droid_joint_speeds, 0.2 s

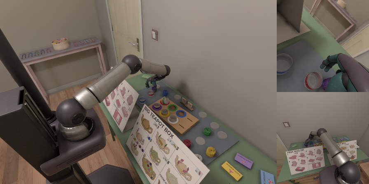R joints -15 78 1 42 40 65 -107, 641 285 83, -1 0 -100, -22 97 0, 60, tips 15 9 124, 24 84 125, 7 84 125, -10 40 66, -21 39 60. Torso joints 779. Base. Camera 113 -509 816, 36 70 -62, 86 -50 -7

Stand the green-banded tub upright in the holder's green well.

[-0.01, 0.03, 0.01, -0.04, -0.01, 0.00, 0.02, 0.38, 0.000, 0.000, 0.000, 0.000, 0.000, 0.000, 0.000, 0.000, 0.000, 0.000, 0.000, 0.000, 0.000, 0.000, 0.000, 0.000, 0.000, 0.000, 0.00]
